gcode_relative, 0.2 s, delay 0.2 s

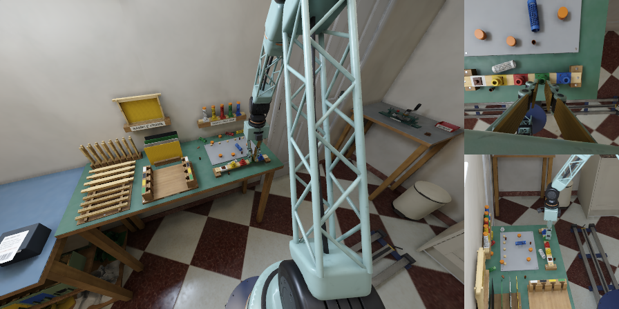R 679 -205 62, 0 0 -100, -17 -99 0, 19. Camera 59 179 710, 70 -28 -66, -37 -93 0

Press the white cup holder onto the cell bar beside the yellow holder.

G91 G1 X3.1 Y-1.7 Z9.9 A0.0 B0.0 C0.0 S27.6
